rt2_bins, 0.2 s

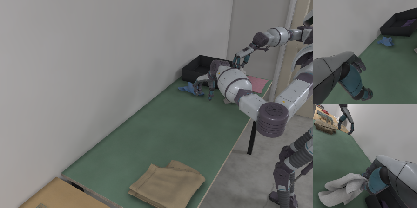R 541 -162 1055, 12 12 -99, 71 69 17, 0, tips 20 48 153, 31 64 155, 5 61 153. L 591 338 1067, 0 0 -100, -94 35 0, 70, tips 22 -13 153, 30 -103 155, 6 -103 155. Base. Camera 35 1725 1905, 47 -71 -52, -84 -54 -2

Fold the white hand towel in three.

0 128 128 128 128 128 128 255 128 128 128 128 128 128 128 128 128 128 128 128 128 128 128 105 128 128 128 128 128 128 128 128 128 128 128 128
